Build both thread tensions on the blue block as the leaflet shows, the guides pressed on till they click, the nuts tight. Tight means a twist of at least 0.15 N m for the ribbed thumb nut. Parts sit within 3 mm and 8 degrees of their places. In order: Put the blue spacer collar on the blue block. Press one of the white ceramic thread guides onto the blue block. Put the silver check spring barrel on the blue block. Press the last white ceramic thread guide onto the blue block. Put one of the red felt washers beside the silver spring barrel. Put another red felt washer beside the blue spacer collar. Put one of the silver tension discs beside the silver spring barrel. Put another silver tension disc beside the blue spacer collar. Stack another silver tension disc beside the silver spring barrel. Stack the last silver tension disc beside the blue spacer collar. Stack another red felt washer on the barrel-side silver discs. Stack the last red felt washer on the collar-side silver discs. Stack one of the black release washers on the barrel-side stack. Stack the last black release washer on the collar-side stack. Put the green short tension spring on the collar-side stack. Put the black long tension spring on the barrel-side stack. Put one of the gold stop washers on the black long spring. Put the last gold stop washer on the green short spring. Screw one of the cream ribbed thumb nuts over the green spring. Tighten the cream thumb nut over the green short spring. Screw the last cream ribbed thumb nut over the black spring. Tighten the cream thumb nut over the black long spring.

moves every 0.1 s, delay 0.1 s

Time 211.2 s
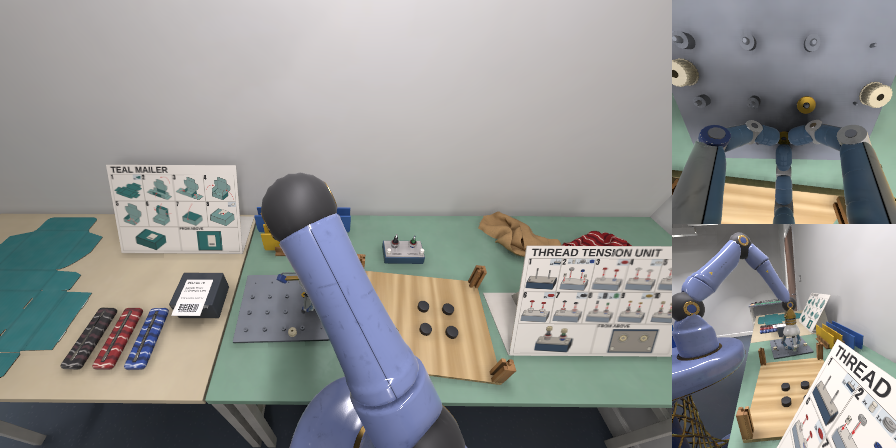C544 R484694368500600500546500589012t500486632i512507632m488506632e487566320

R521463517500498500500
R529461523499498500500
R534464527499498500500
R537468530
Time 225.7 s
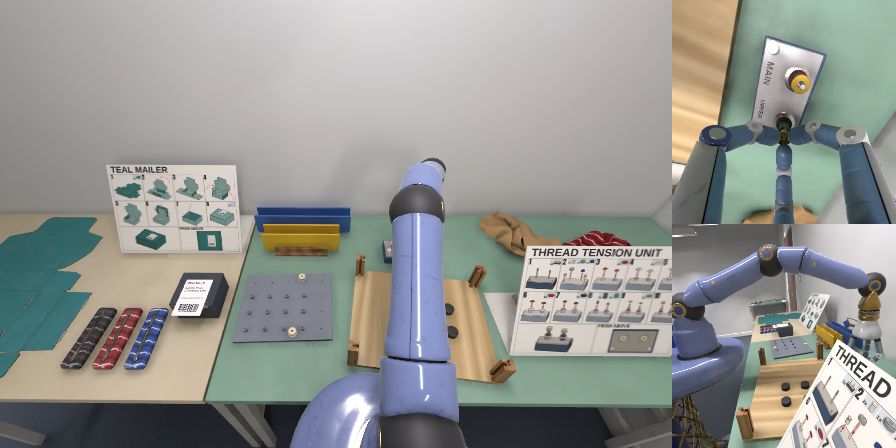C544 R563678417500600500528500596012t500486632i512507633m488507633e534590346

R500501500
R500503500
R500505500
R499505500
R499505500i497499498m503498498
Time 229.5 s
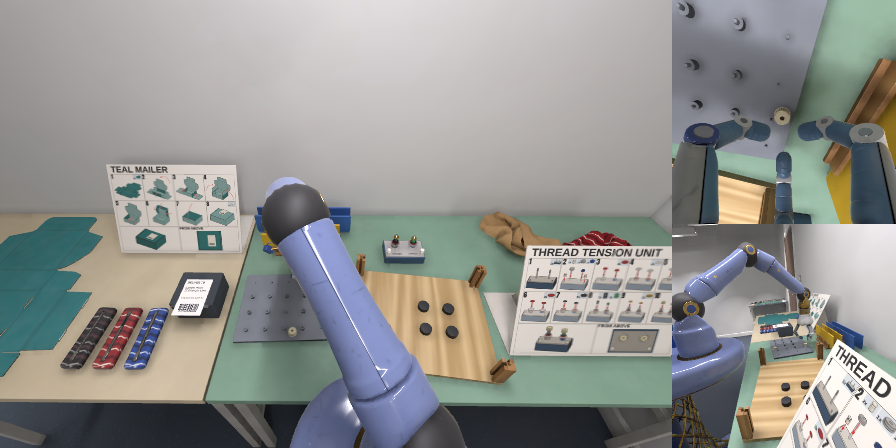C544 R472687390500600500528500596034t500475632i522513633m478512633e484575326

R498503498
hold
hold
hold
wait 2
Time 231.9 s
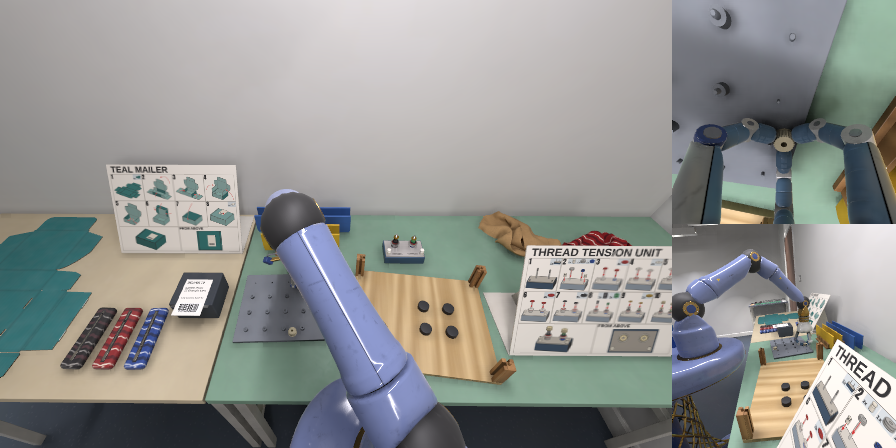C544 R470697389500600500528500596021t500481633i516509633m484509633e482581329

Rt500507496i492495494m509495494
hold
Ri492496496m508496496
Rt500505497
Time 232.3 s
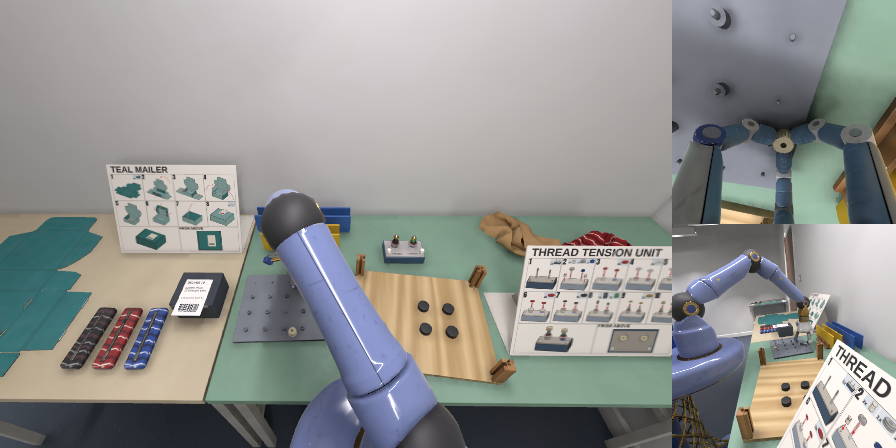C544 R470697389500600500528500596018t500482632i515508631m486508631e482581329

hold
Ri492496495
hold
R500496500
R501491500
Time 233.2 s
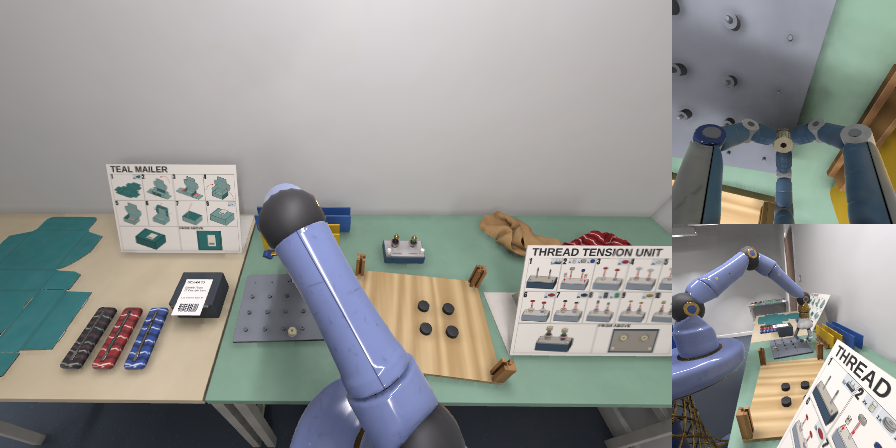C544 R472690390500600500526500597018t500482632i515508632m486508632e482578327

R533471521499481500500m507495495
R537473523499480500500
R540477522499480500500
R543479521500480500500
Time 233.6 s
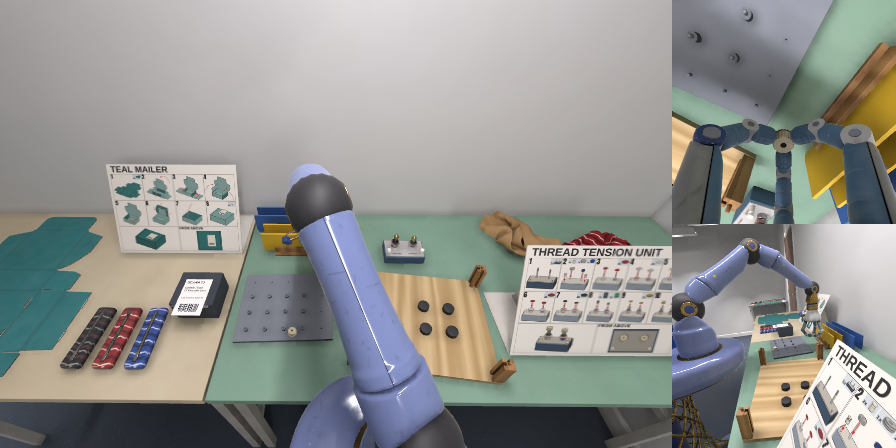C544 R486678399500600500499500600018t500482632i515508632m485508632e492573330

R544481520500480500500
R545483519500480500500
R546485518500481500500
R547487517500481500500
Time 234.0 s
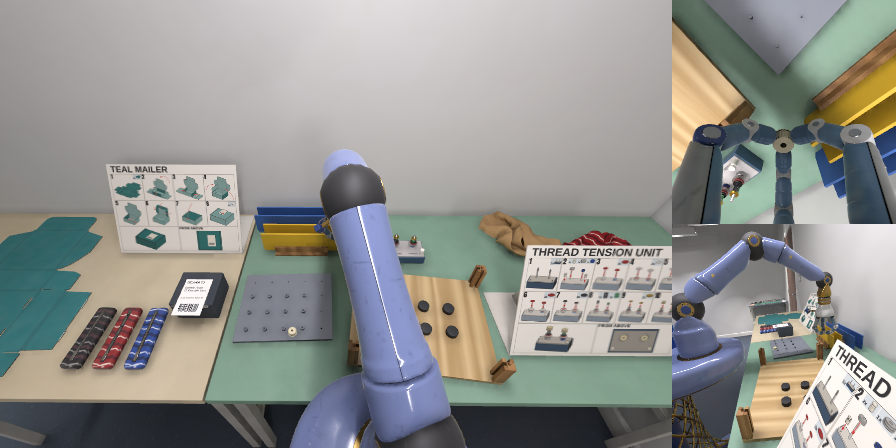C544 R504670407500600500470500595018t500482632i515508632m485508632e504571334

R548489515500480500500
R549491514500480500500
R550492512500480500500
R550494511500481500500
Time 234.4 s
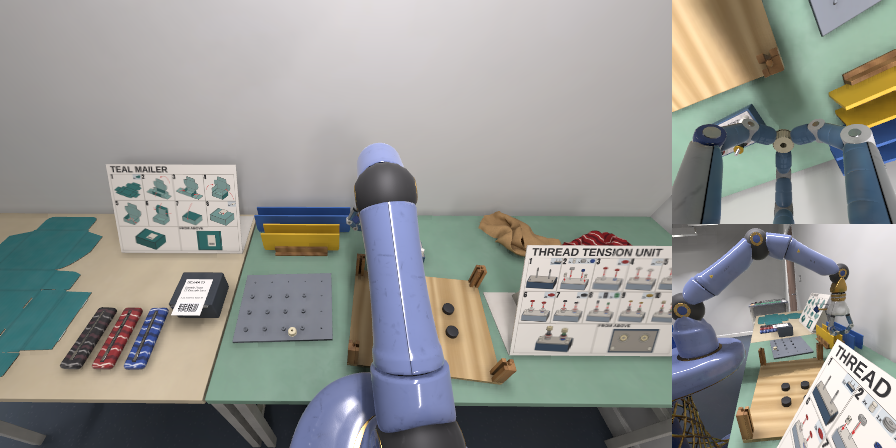C544 R525666413500600500444500583018t500482632i515508632m485508632e517573338

R551497509500481500500
R551499507500480500500
R551502506500480500500
R549505503500480500500
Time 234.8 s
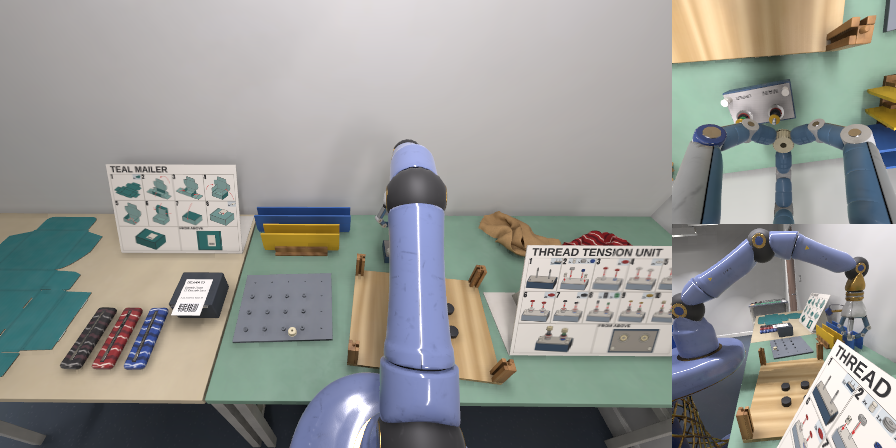C544 R546664417500600500423500563018t500482632i515508632m485508632e530577340

R540508502500480500500
R530510500500481500500
R516511500500484500500
R506510500501488499500
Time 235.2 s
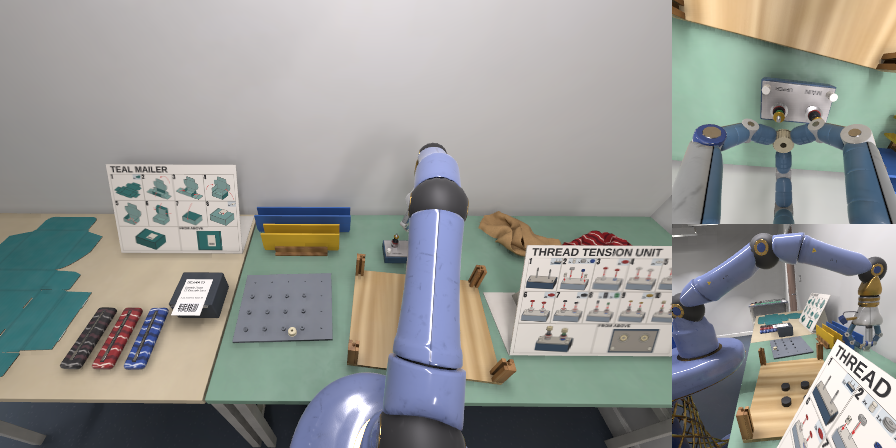C544 R562668417499600499408500539018t500482632i515508632m485508632e540584342

R500507500501493499500
hold
hold
R500499500500500500500
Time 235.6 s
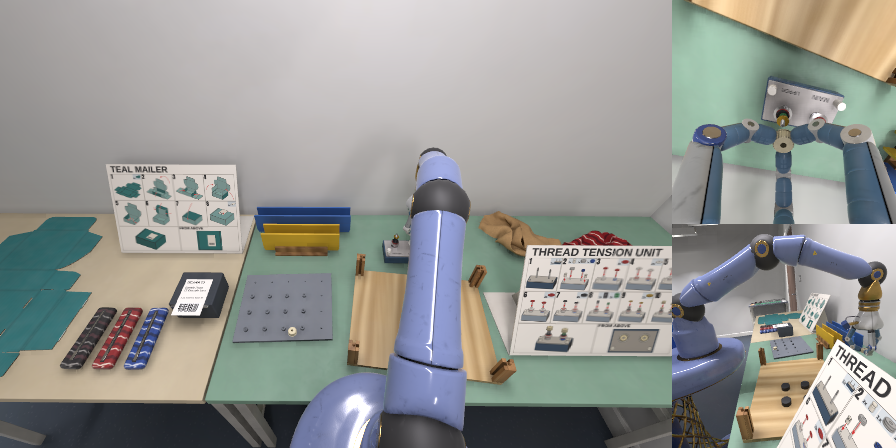C544 R562671417500600500405500531018t500482632i515508632m485508632e541585342

hold
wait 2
R501509498
R502517497e498505503
R501517499
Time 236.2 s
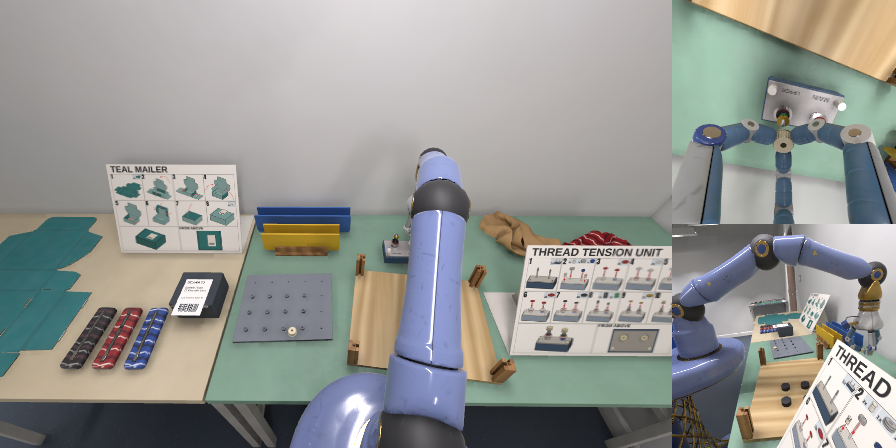C544 R562672417500600500405500531018t500482632i515508632m485508632e542585343

R499510501i493495495m506495496
R499506501
R500504502
R500503502
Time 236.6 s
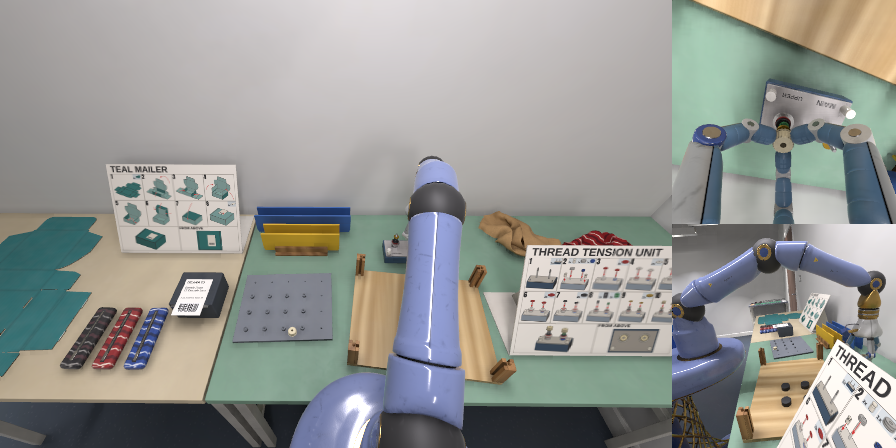C544 R563677417500600500405500531018t500482632i515508632m485507632e541587344

R500502501
hold
hold
R500500500
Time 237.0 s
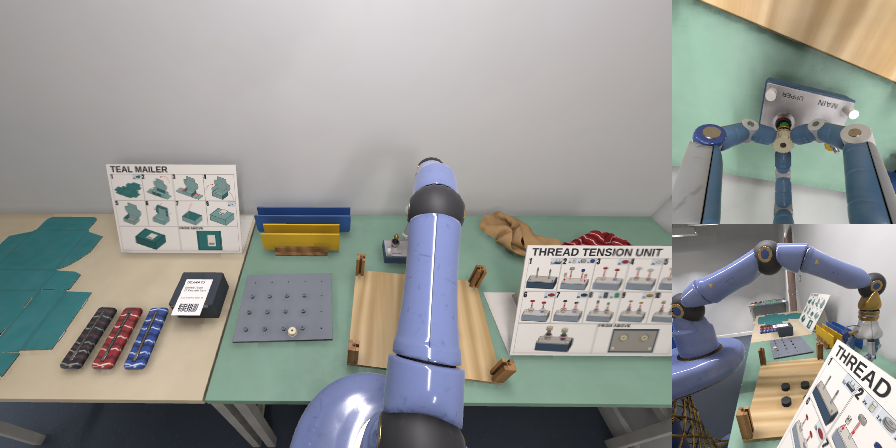C544 R563678418500600500405500531018t500482632i515508632m485507632e541588344

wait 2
R500501500
R500503500
R500504499
R500503499
hold
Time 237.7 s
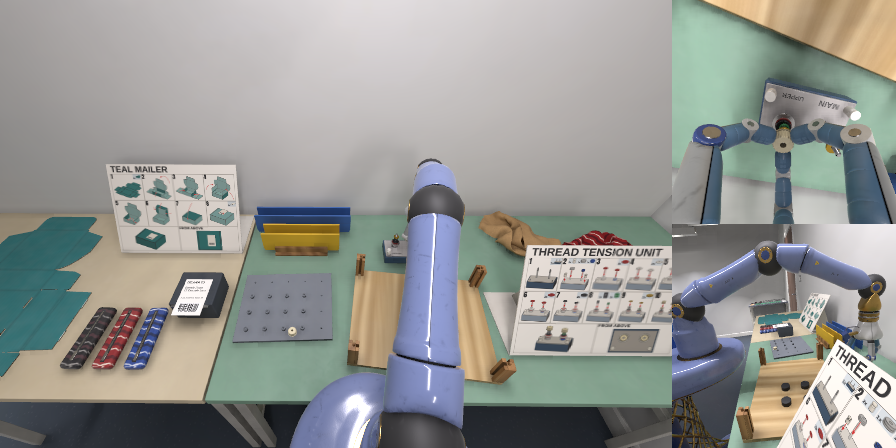C544 R563679417500600500405500531018t500482632i515508632m485507632e541589344

R500500500
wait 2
R500500500500523500500
R501500500500546500500
R501500500500556499500
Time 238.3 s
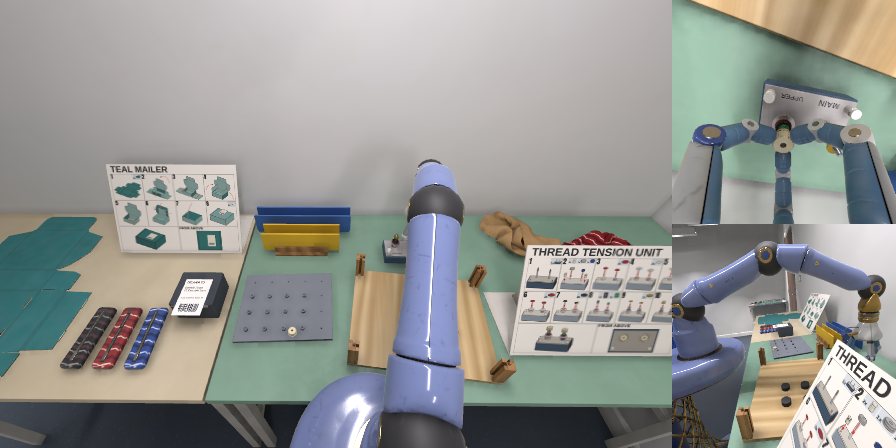C544 R563679418500600500409500542018t500482632i515508632m485507632e541589345

R501500500500557499500
R501500500501557499500
R501500500501557499500
R501500500500557499500
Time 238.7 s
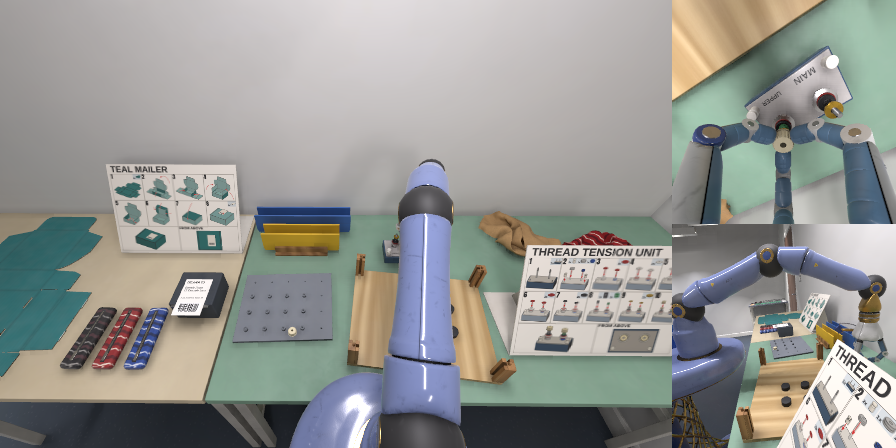C544 R563679418500600500469500595018t500482632i515507632m485507632e537590346

R501500500500557499500
R500500500501557499500
R500500499501557499500
R500500499501557499500
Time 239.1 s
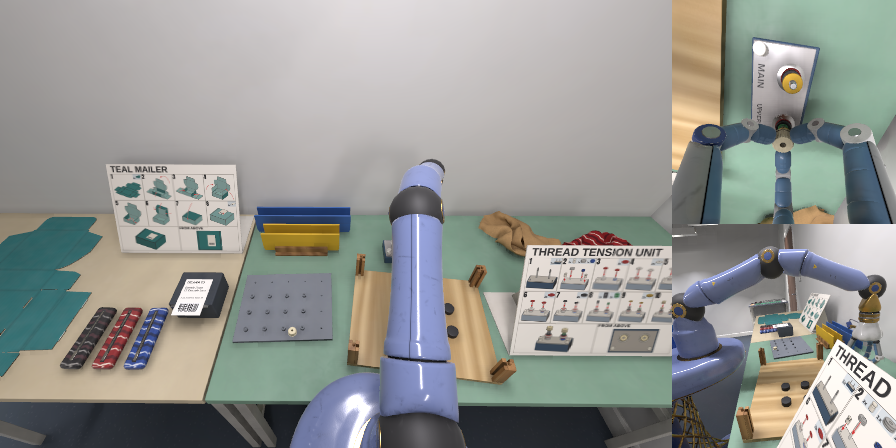C544 R563679418500600500549500587019t500482632i515507632m485507632e534591347

R501500500500556499500
R501500500500556499500
R500500500501557499500e489505503
R500500500501557499500
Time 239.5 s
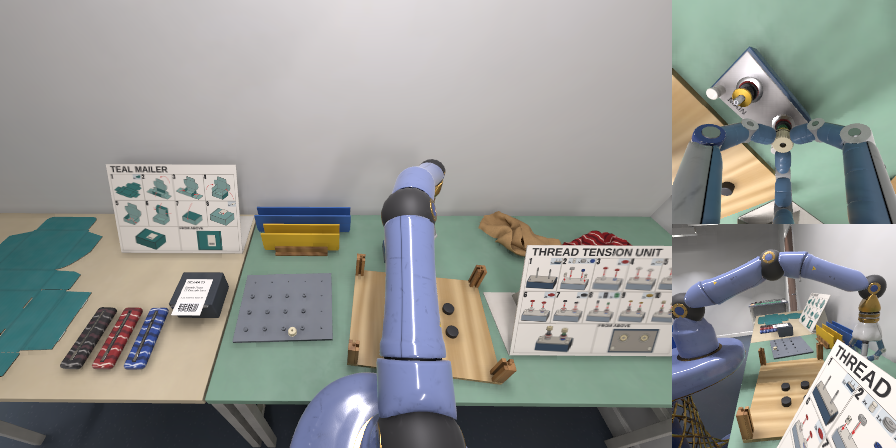C544 R563680417500600499594500534019t500482632i515507631m485507632e531593348

R500500500501557499500
R500499500500557499500
R500499500500557499500
R500500500500557499500
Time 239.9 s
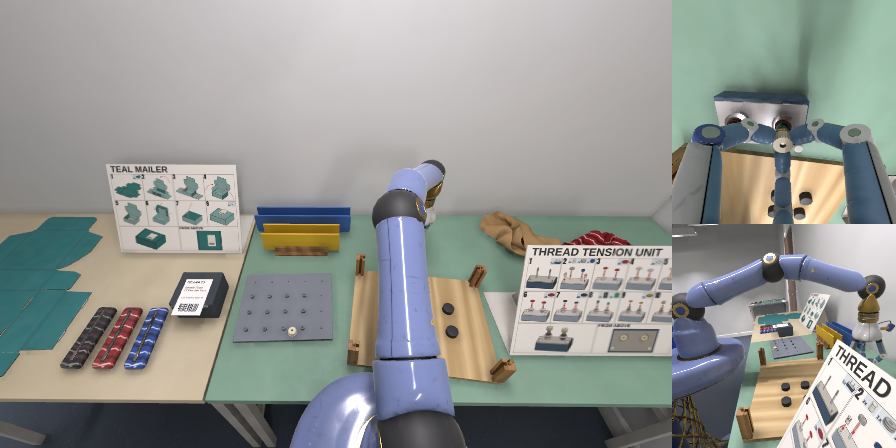C544 R563680417500600500583500444019t500482632i515507631m485507632e527594348

R500499500501557499500
R500499500501557499500
R500499500500553499500
R500499501500534500500
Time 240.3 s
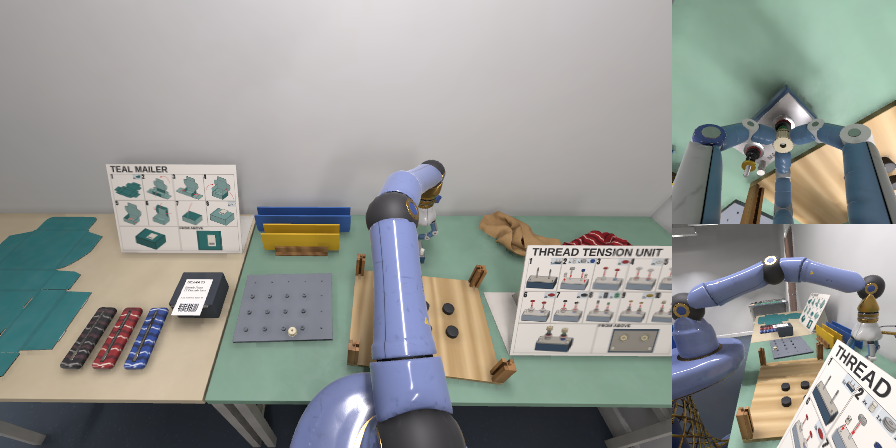C544 R563680417500600500515500401018t500482632i515508632m485507632e524596349

R501500501500513500500
R501499500
hold
Rt500504498i495496496m505496497
